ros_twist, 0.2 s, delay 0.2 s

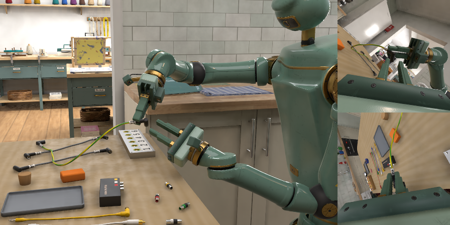R 660 25 948, 37 63 -69, -10 -71 -70, 9. L 606 36 922, 78 -51 38, -62 -50 60, 24. Camera 687 1070 1192, -11 -97 -21, -99 11 1

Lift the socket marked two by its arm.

right_twist: {linear: {x: 0.000, y: 0.000, z: 0.000}, angular: {x: 0.00, y: 0.00, z: 0.00}}
right_gripper: {position: 0.000}
left_twist: {linear: {x: 0.002, y: 0.001, z: 0.000}, angular: {x: 0.00, y: 0.00, z: 0.00}}
left_gripper: {position: 0.024}
